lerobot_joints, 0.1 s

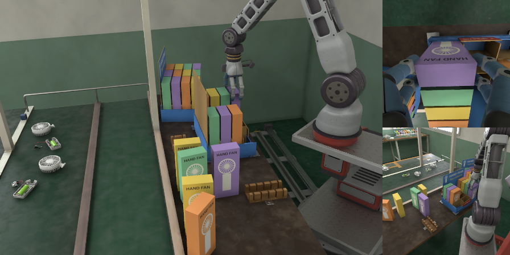R joints 84 20 120 0 40 -137, 344 -452 182, 0 0 -100, 59 81 0, 81, tips 18 -49 147, 18 48 147, -18 49 147, -18 -49 147. Torso joints 381. Base. Camera 1546 492 834, -62 -63 -47, -70 72 -4
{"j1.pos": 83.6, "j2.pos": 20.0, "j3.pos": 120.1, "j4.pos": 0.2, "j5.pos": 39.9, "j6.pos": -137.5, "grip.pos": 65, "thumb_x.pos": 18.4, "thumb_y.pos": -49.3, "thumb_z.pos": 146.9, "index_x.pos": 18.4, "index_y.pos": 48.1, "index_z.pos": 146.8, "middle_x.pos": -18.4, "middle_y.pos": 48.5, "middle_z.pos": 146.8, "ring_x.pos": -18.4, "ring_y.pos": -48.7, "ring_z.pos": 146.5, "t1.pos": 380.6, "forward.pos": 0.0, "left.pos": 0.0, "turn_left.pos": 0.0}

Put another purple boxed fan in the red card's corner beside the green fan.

{"j1.pos": 83.6, "j2.pos": 20.0, "j3.pos": 120.1, "j4.pos": 0.2, "j5.pos": 39.8, "j6.pos": -137.5, "grip.pos": 67, "thumb_x.pos": 18.4, "thumb_y.pos": -51.3, "thumb_z.pos": 146.8, "index_x.pos": 18.4, "index_y.pos": 49.0, "index_z.pos": 146.9, "middle_x.pos": -18.4, "middle_y.pos": 49.4, "middle_z.pos": 146.8, "ring_x.pos": -18.4, "ring_y.pos": -50.6, "ring_z.pos": 146.5, "t1.pos": 380.6, "forward.pos": -0.1, "left.pos": -0.1, "turn_left.pos": 0.0}
